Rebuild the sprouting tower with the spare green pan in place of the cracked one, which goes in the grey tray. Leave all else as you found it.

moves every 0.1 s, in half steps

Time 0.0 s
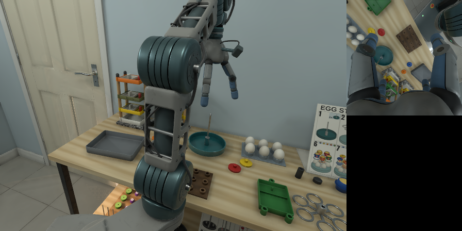C525 R527545394500600500402500519160t500407658i593500658m500593658r407500658e498515338

hold
E491504
E467514
E434528
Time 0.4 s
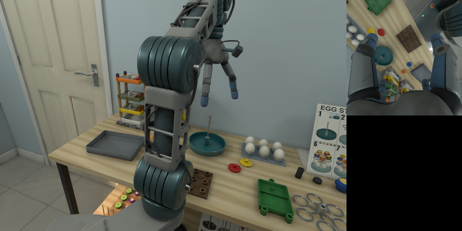C525 R527545394500600500402500519160t500407658i593500658m500593658r407500658e498515338

E402541
E380550
E373553
E381549
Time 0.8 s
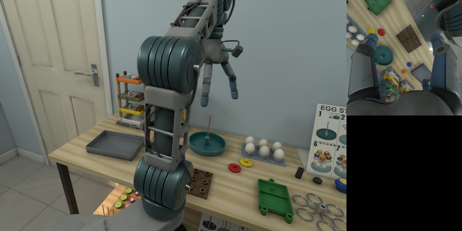C525 R527545394500600500402500519160t500407658i593500658m500593658r407500658e498515338

E404540
E439525
hold
hold
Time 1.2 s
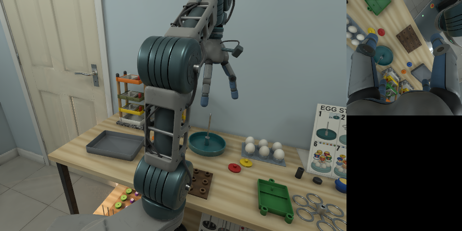C525 R527545394500600500402500519160t500407658i593500658m500593658r407500658e498515338

hold
hold
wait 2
R508510494500504500500t500502500i498500500m500498500r502500500
R519520488500508500500t500503501i495500502m500495502r505500502
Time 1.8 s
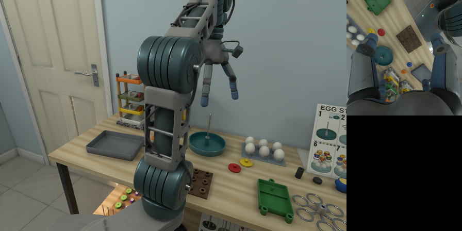C525 R528546394500600500402500520160t500407658i593500658m500593658r407500658e498515338

R533534479500514500500t500501500i499500500m500499500r501500500
R545548476500522500500
R557560472500528500500
R566566469500530500500
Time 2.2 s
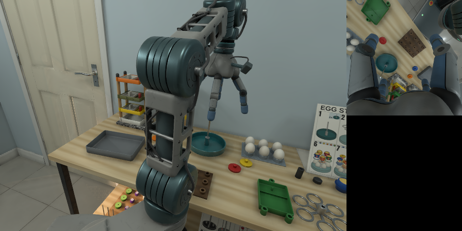C525 R537556389500600500406500535160t500408658i591500658m500591658r409500658e499515333

R568570469500530500500
R569570471501528499500
R570570473500528497500
R570570473500526497500
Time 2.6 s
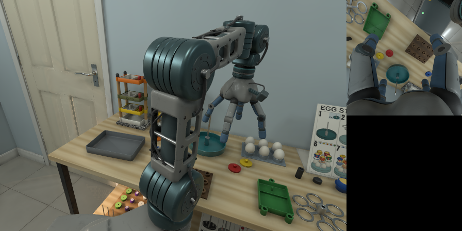C525 R552571382499600500416500554160t500408658i592500658m500592658r408500658e503515331

R571572474501526499500
R571572474501526499500
R571572474501526499500
R569574474501526499500
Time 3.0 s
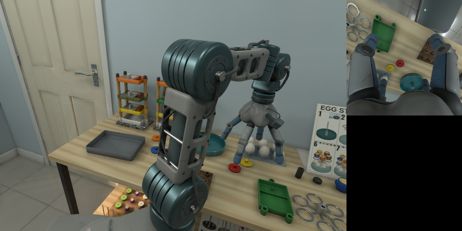C525 R568587376499600500428500570160t500408658i592500658m500592658r408500658e511516333

R567574476501526499500
R569574477499526499500
R569574477499528499500
R565576479500530497500
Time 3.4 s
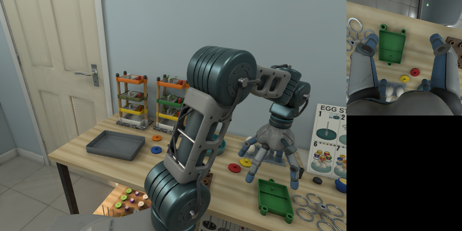C525 R582603371499600499444500583160t500408658i592500658m500592658r408500658e523519336

R557572480500526497500
R546562486501520499500
R532548492501512499500
R518532495500506497500
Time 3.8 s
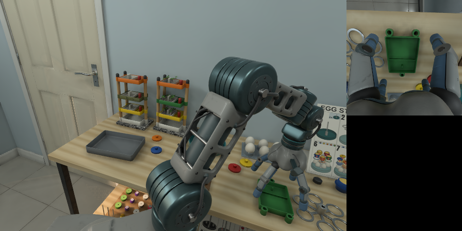C525 R592617367499600500457500590160t500408658i592500658m500592658r408500658e533524338

R507516498
hold
hold
hold
hold
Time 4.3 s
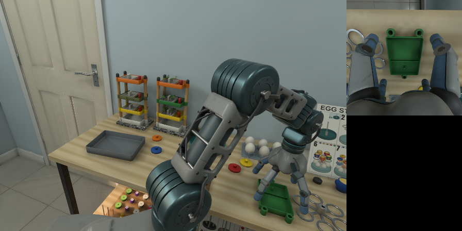C525 R593619367500600500458500591160t500408658i592500658m500592658r408500658e534524338

R499516499t500502500i499500500m500499500r501500500
R499532499501502499500t500505501i493500502m500493502r507500502
R499534499t500502500i497500500m500497500r503500500
R499528499t500504501i493500502m500493502r507500502
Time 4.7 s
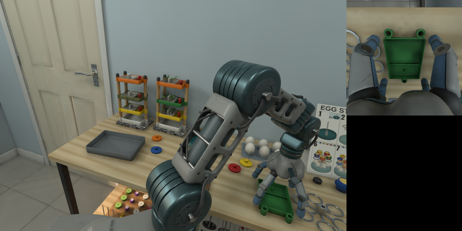C525 R593624367500600500459500591157t500412658i588500659m500588659r412500659e535525339

R500520500t500503499i499500499m500499499r501500499
R500510500t500510499i491500499m500491499r509500499
R500502500t500510499
R500500500t500509500i491500499m500491499r509500499
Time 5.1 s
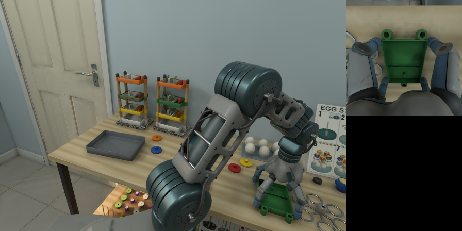C525 R593627367501600500459500591145t500419657i583500658m500583658r418500658e536526339

Rt500503502i495500502m500495502r505500502
Rt500510503i484500504m500484504r514500504
Rt500517503i474500505m500474505r524500505
R500490500r525500503e503492497
R500478500m500475503e503478497
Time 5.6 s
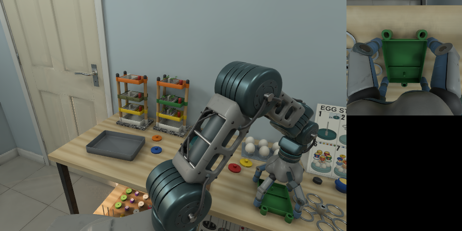C525 R593626367501600500459500591141t500420658i581500659m500581659r420500659e536525339

R500462500i475500503e501464499
R500450500e499458499
R500446500e497456500
R500452500e499458501
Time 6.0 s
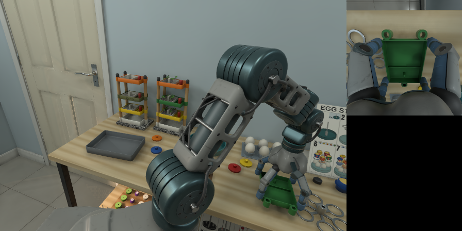C525 R593616367501600500459500591141t500420658i581500659m500581659r420500659e536516339

R500458500e501460501
R500460500e503460500
R499458499e503458500
R499458499e501458501
